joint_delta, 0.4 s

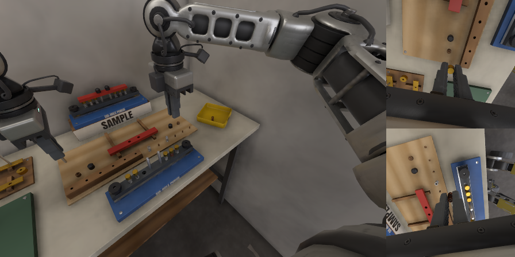R joints 103 30 -89 93 -78 96 -45, 452 -103 146, 0 0 -100, -94 -33 0, 9. L joints 117 41 -115 101 -71 80 -17, 447 186 109, 0 0 -100, -94 -33 0, 11. Torso joints 314. Base. Camera 118 -30 386, 70 -27 -67, -36 -93 0

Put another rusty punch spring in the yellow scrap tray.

R457557479412448479350491 L500500500500500500500489 B500500500
